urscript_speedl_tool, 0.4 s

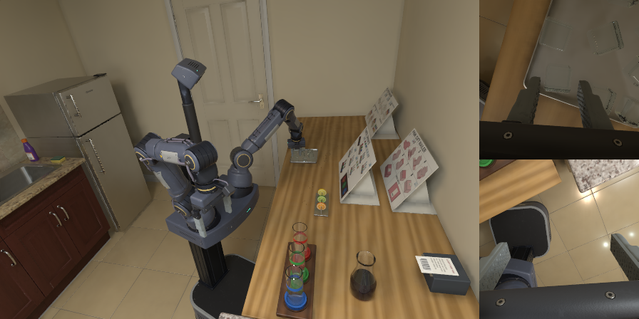R -147 557 653, 0 100 0, -59 0 -81, 110. L 263 931 1684, 0 98 21, 100 0 0, 40. Base. Camera 991, -6 48 88, 99 13 0

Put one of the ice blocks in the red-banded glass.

speedl(in_tool([0.000, 0.000, 0.000, 0.00, 0.00, 0.00]), a=5) # right
rq_move(0) # right
speedl(in_tool([0.002, 0.001, 0.042, 0.00, 0.00, 0.00]), a=5) # left
rq_move(162) # left
set_base([0.000, 0.000, 0.000])
